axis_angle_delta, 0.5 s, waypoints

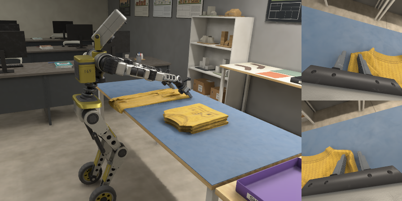R 747 -137 20, 68 1 -73, 1 -100 0, 35. L 749 133 22, 68 0 -73, 0 -100 0, 35. Base. Camera -471 -1730 646, 45 83 -32, 88 -47 3

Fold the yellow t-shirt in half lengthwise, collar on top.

right position: -4.7 1.2 10.5; rotation: -0.01 1.00 0.00 20.5; gripper: 3.8
left position: -5.0 0.5 10.5; rotation: 0.01 1.00 0.00 20.8; gripper: 3.8
base: 0.0 0.0 0.0
